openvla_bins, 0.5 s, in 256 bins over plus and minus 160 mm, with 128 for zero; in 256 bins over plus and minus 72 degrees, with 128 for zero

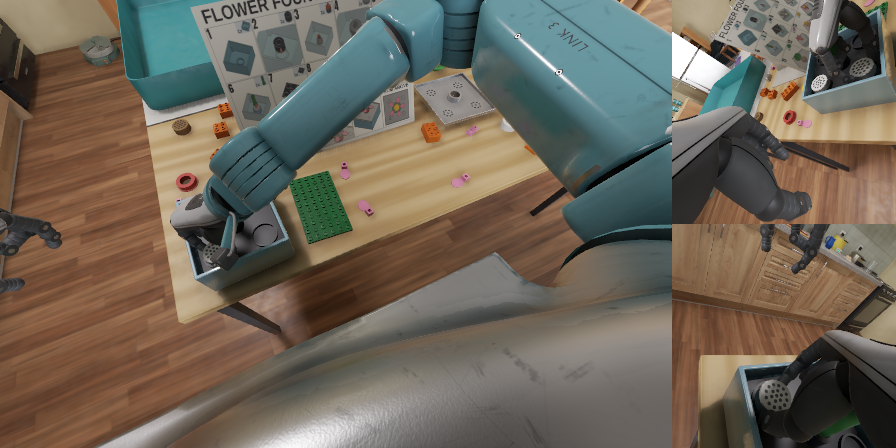R -203 43 441, -7 61 79, -95 -29 14, 21, tips 16 22 124, 15 71 125, 6 45 62. L -397 49 345, -14 44 89, -32 83 -46, 28, tips 15 -17 124, 15 -77 125, 6 -44 74. Base. Camera 490, 0 -46 -89

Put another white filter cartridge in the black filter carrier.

130 114 104 128 128 128 71 128 121 129 128 134 129 128 128 128 128 128 128 128 128 128 76 128 128 128 128 128 128 128 128 128 128 128 128
